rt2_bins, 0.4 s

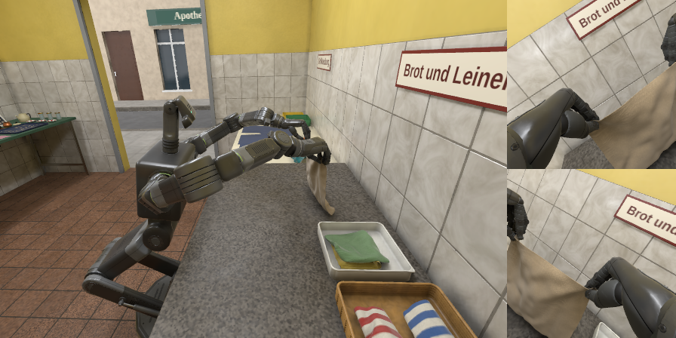R 647 -118 249, 49 32 -81, 79 24 57, 0, tips 13 42 124, 21 48 125, 5 49 126, -13 47 122, -28 49 109. L 646 117 248, 52 -24 -82, -81 17 -57, 0, tips 15 -39 125, 21 -50 126, 6 -48 126, -13 -47 122, -28 -49 109. Base. Camera 382 -972 604, 1 91 -41, 100 -3 -3

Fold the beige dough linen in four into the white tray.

0 156 127 160 131 122 128 255 128 128 128 128 128 128 128 128 128 128 128 128 128 128 128 156 127 160 126 121 129 255 128 128 128 128 128 128 128 128 128 128 128 128 128 128 128 128 128 128
